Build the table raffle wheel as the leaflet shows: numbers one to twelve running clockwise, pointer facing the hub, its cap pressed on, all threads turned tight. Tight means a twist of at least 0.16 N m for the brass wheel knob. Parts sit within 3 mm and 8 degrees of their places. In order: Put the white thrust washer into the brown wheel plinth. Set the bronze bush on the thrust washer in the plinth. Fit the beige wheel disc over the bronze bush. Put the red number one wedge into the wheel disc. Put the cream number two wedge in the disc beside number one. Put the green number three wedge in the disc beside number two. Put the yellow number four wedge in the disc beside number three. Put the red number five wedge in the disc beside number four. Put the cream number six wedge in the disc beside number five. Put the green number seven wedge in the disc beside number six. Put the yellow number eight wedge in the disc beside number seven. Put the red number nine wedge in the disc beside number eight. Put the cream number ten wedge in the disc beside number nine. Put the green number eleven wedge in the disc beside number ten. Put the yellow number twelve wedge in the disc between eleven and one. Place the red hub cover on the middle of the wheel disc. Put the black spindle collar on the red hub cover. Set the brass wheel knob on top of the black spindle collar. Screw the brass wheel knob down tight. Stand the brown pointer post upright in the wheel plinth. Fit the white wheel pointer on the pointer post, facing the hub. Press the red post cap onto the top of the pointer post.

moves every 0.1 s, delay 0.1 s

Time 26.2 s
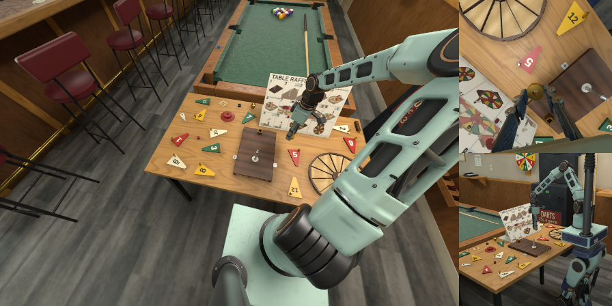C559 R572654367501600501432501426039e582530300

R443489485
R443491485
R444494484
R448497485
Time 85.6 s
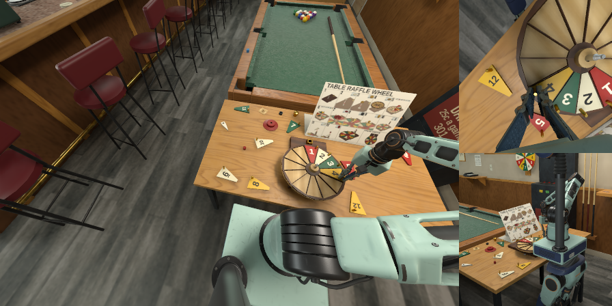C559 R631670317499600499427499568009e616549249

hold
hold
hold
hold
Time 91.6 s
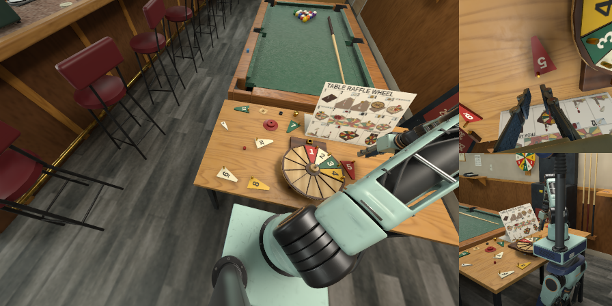C559 R667669347505597526402500519026e604547292

R492499499490505505500e501508506
R494499497490505503500e501508506
R497499496491505502500e500506505
R498498495492505501500e500505505
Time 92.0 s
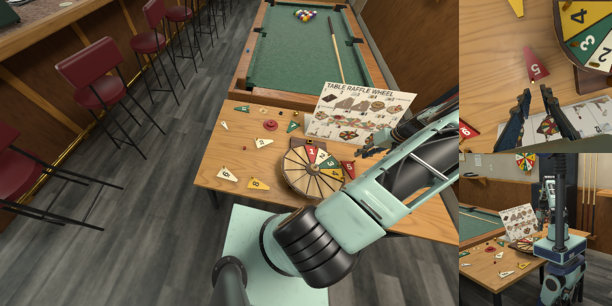C559 R663668346500599511404497527026e604551295

R500498495493504500500e500505504
R501498496495503500500e500504503
R501498497496503500500e499502502
hold
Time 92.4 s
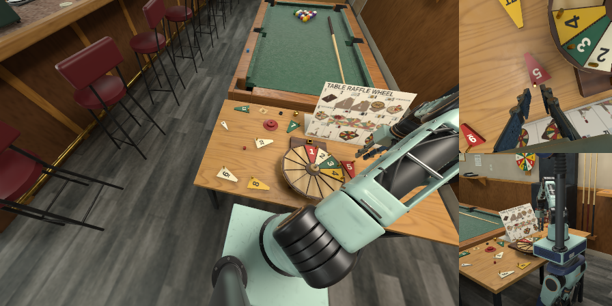C559 R663667344500600501406499533026e604553297

hold
hold
R500511501500500500504
R501522501
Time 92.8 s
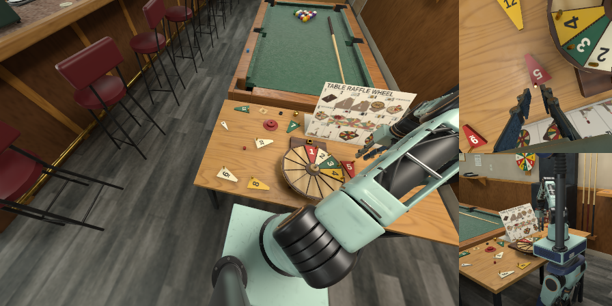C559 R663668344500600500406500534026e604553297

R501529501
R501527501
R500522500
R500514500500500499500
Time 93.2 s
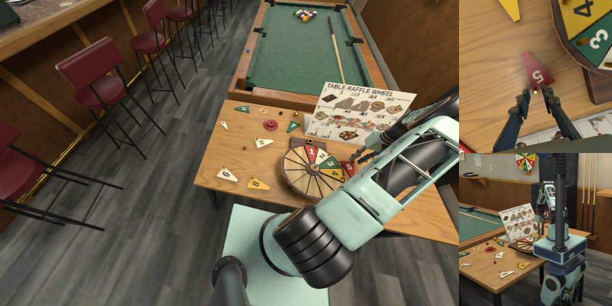C559 R664680344499600500406499534030e606561299

R500508500
hold
hold
R500499500500500500470
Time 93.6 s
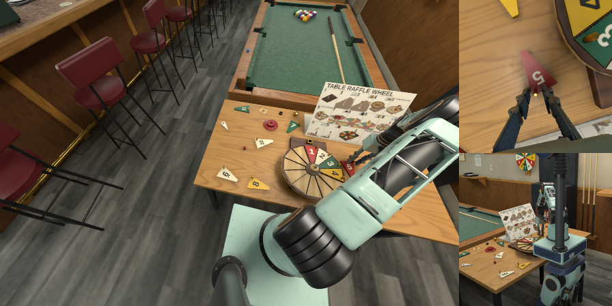C559 R664683344500600500406500534030e607563300

hold
hold
hold
hold
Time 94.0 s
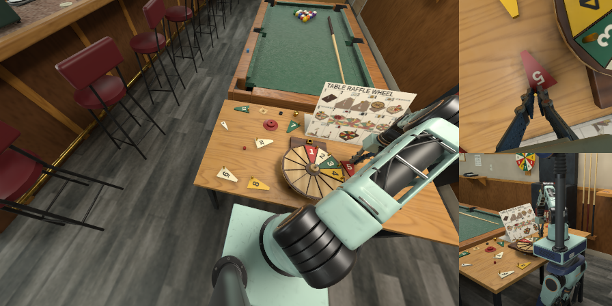C559 R664682344500600500406500534009e607563300

hold
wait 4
R499488499500504500500
R497475497500510500500
R491464492500521500500
